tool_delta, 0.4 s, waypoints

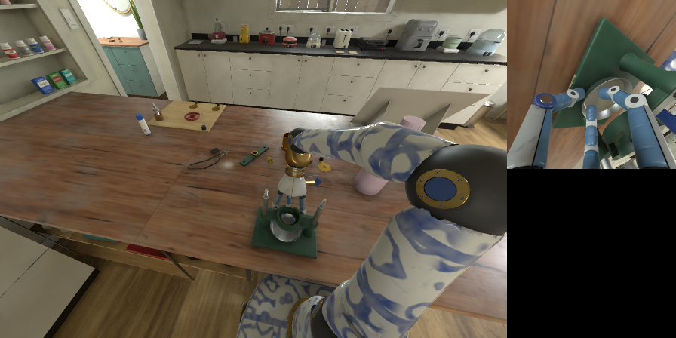R 113 520 295, -8 91 -40, -24 -40 -88, 24, tips 0 -19 146, 17 10 147, -18 10 147. Base. Head 11 46. Camera 556, 0 72 70, 100 0 0

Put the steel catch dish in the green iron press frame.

R500501468500500500505t500494502i500500500m500500499 B500500500
